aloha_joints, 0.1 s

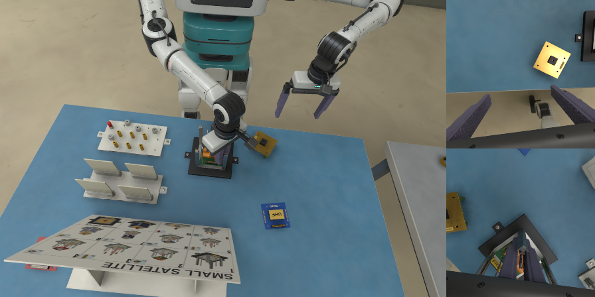R joints 84 -9 -84 33 -99 89 3, 587 9 909, -1 0 -100, 63 -78 0, 11. L joints 109 54 -108 105 100 -85 49, 449 269 989, 0 0 -100, 0 -100 0, 128. Torso joints 388. Base. Camera 959 -50 1603, -51 8 -86, 2 100 8
[1.901, 0.949, -1.881, 1.841, 1.744, -1.484, 0.855, 1.00, 1.458, -0.150, -1.471, 0.582, -1.728, 1.548, 0.050, 0.08, 0.388, 0.000, 0.000, 0.000]

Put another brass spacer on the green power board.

[1.901, 0.949, -1.881, 1.841, 1.744, -1.484, 0.855, 1.00, 1.456, -0.148, -1.472, 0.585, -1.728, 1.546, 0.051, 0.00, 0.388, 0.000, 0.000, 0.000]
